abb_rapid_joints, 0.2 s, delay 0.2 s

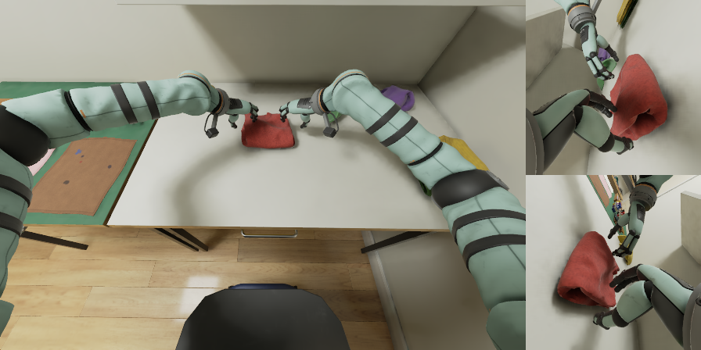R joints 70 45 -39 88 86 -67 -8, 664 -97 838, 34 0 -94, 38 92 14, 50, tips 13 8 105, 18 70 106, 4 71 105. L joints 96 52 -82 87 90 -36 -1, 666 61 836, 35 0 -94, -39 91 -14, 50, tips 13 -8 105, 18 -71 105, 3 -70 105. Torso joints 133. Base. Head 0 41. Camera 221 0 1222, 53 0 -85, 0 -100 0
T_ROB_R: MoveAbsJ [70.4,44.6,-38.9,87.7,85.9,-66.7,-8.2], vmax, fine, tool0;
T_ROB_R: g_MoveTo 49.9;
T_ROB_R: Set_thumb [13.1,7.9,104.5];
T_ROB_R: Set_index [17.7,70.4,105.5];
T_ROB_R: Set_middle [3.6,70.5,105.1];
T_ROB_L: MoveAbsJ [96.4,52.5,-81.6,86.8,89.9,-36.2,-0.9], vmax, fine, tool0;
T_ROB_L: g_MoveTo 50.2;
T_ROB_L: Set_thumb [12.8,-7.9,104.6];
T_ROB_L: Set_index [17.8,-70.9,105.1];
T_ROB_L: Set_middle [3.4,-70.3,105.1];
Set_torso [132.5];
Set_base [0.0,0.0,0.0];
Set_head [0.1,41.4];

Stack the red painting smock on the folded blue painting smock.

T_ROB_R: MoveAbsJ [67.9,42.4,-39.8,86.6,82.2,-63.5,-9.8], vmax, fine, tool0;
T_ROB_R: g_MoveTo 50.1;
T_ROB_R: Set_thumb [13.2,7.9,104.5];
T_ROB_R: Set_index [17.6,70.7,105.7];
T_ROB_R: Set_middle [3.6,70.4,105.8];
T_ROB_L: MoveAbsJ [93.5,50.5,-82.0,85.5,85.5,-33.7,-0.1], vmax, fine, tool0;
T_ROB_L: Set_thumb [13.0,-8.6,104.5];
T_ROB_L: Set_index [17.9,-70.9,105.1];
T_ROB_L: Set_middle [3.5,-70.6,104.9];
Set_base [0.1,0.1,0.0];
Set_head [0.0,41.3];
